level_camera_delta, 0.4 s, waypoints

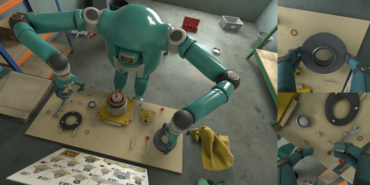R -281 671 440, 0 100 0, -84 0 -54, 47, tips 0 -33 129, 12 31 131, -12 31 130. L 221 702 224, 0 100 0, -12 0 -99, 109, tips 0 64 146, 12 -62 147, -12 -62 148. Base. Camera 766, 10 81 58, 99 -12 0

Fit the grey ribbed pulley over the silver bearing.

R500500501500500500499t500500500i500500500m500500499 L398405569501500500485t500476502i500519502m500519502 B500500500
